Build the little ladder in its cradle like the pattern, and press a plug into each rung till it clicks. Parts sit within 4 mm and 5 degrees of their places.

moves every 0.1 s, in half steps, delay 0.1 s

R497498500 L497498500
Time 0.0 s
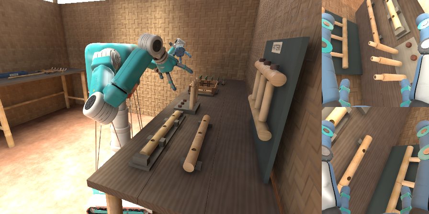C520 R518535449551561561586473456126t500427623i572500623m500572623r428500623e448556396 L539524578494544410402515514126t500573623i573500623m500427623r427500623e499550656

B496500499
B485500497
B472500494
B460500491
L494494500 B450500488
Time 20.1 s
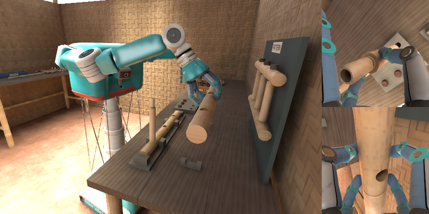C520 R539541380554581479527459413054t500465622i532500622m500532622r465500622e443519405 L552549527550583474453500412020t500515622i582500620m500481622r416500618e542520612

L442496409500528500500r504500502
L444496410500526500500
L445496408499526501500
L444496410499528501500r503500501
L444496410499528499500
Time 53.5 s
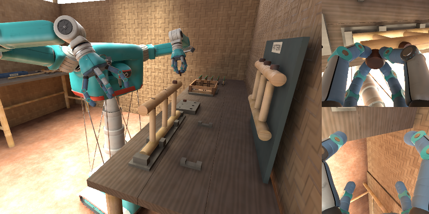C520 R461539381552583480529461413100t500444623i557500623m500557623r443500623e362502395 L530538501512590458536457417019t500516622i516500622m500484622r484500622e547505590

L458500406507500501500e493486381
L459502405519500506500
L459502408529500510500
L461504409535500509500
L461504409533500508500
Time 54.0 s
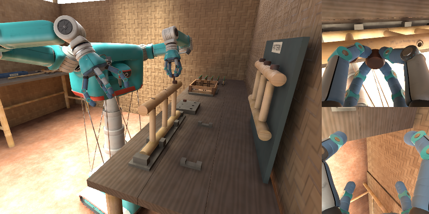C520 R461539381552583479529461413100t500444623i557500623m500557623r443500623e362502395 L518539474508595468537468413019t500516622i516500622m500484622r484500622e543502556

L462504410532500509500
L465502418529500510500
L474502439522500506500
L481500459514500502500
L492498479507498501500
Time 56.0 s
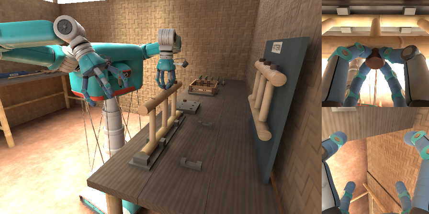C520 R461539381552583480529461413100t500444623i557500623m500557623r443500623e362502395 L508548450499600500539500408019t500516622i516500622m500484622r484500622e520503520

L499532501t500466471i456500454
hold
L501522501501502501500
L501512501
L500502500
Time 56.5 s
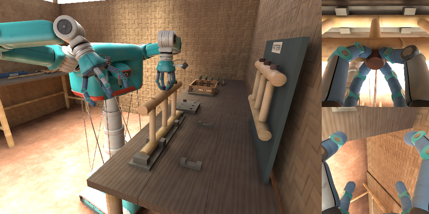C520 R461539381552583479529460413100t500444623i557500623m500557623r443500623e362502395 L508549450499600499539499408019t500516622i516500621m500484622r484500622e520504521

L500500500
hold
hold
L499500501t500480488i471500481m500529481r529500481
L499498501t500499500i499500500m500501500r501500500
Lt500501500i501500500m500499500r499500500
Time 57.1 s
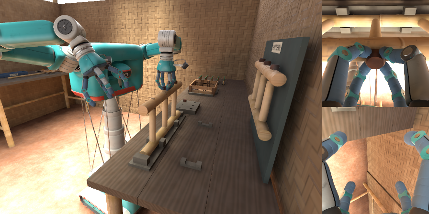C520 R461539381552583480529461413100t500444623i557500623m500557623r443500623e362502395 L508549450499600500538500408020t500516622i517500622m500483622r484500622e520504521

Lt500502500i502500500m500498500r498500500
Lt500503499i502500499m500498499r498500499
L499496501t500508500i508500500m500492500r492500500
L499476501t500511500i511500500m500489500r488500500
L500456506497500500500t500508501i509500501m500491501r491500501
L510448528490500496500
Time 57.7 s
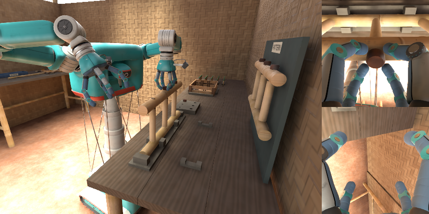C520 R461539381552583480529461413100t500444623i557500623m500557623r443500623e362502395 L508547450499600500538500408037t500526622i525500622m500475622r475500622e520503521

L525452557481500494500
L535468582474500493500
L537486594470500492500r499500500
L536496601470500492500
L536496604470500492500e562524641
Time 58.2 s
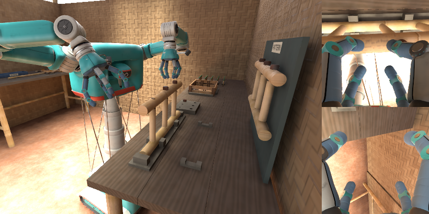C520 R461539381552583480529461413100t500444623i557500623m500557623r443500623e362502395 L515538466505598481538480410046t500530623i529500623m500470623r470500623e537499542

L536496604468500491500
L537496603470500492500
L537496603478500494500
L539498604
L541498601504500501500
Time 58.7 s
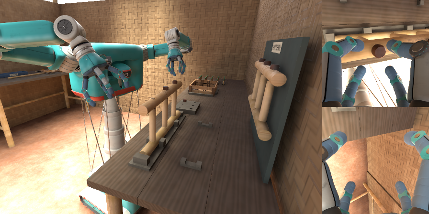C520 R461539381552583480529461413100t500444623i557500623m500557623r443500623e362502395 L526537493513588455536453419046t500530623i530500623m500470623r470500623e547505582

L540498600510500504500
L540498597512500505500
L541498598513502503500
L541498601513500503500
L540500600514500505500
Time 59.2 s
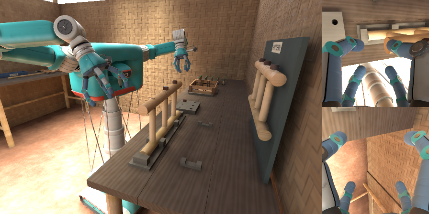C520 R461539381552583480529461413100t500444623i557500623m500557623r443500623e362502395 L538537521511591461536460416046t500530623i530500623m500470623r470500623e540504612

L540502600514500505500
L541506598513500503500
L538522595514500505500
L531538589516500506500
L524560575516500506500
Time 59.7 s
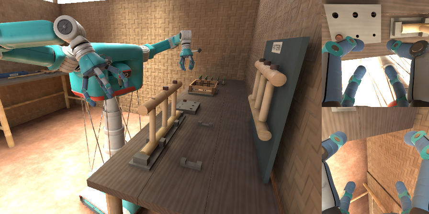C520 R461539381552583480529461413100t500444623i557500623m500557623r443500623e362502395 L549540549507596473538473412046t500530623i530500623m500470623r470500623e526499632

L518578561516500503500
L510592543516502503500
L500598527513502503500
L495602517513500503500
L494604513513500503500e526534486
